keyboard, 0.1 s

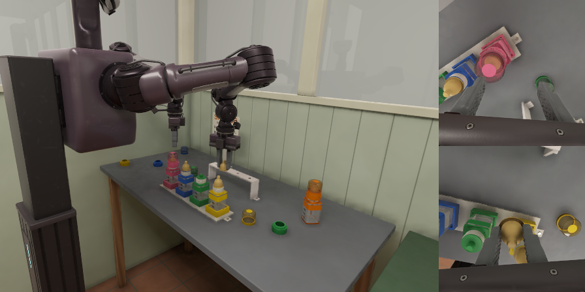R 31 348 955, 0 100 0, 88 0 -47, 28. L -189 312 1138, 0 100 0, -11 0 99, 70. Base. Camera 518, 1 27 96, 100 -4 0

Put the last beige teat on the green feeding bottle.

R> a21 f3 x4 L> a13 f7 w22 q6
